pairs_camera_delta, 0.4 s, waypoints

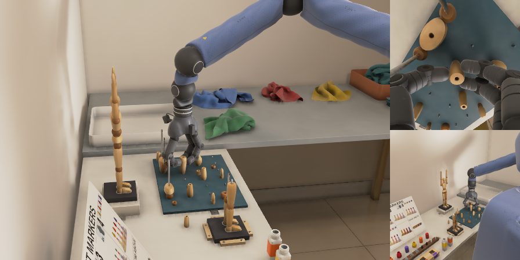R -43 113 1464, -2 92 39, 70 -26 67, 15, tips 0 -20 158, 15 18 160, -15 18 159. Camera 709, 2 -92 -39

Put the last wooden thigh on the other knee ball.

position x=+9 y=-26 z=-33 rotation rx=-0.1 ry=+0.8 rz=+0.3 grip=-15 thumb thumb_x=+0 thumb_y=+3 thumb_z=-1 index index_x=+0 index_y=-2 index_z=-1 middle middle_x=+0 middle_y=-3 middle_z=-1
